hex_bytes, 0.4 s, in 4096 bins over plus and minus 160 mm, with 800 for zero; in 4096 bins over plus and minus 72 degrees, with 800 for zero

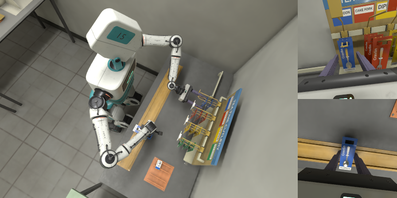R 30 1288 222, -13 99 6, -46 -1 -89, 54. L 449 1149 413, 88 15 -45, -46 0 -89, 74. Base. Camera 1311, 5 93 35, 100 -5 0

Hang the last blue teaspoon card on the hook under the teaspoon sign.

8197ED77A8098227FF98E7FB7FF7DC7FF7FA7FD6D0800800800
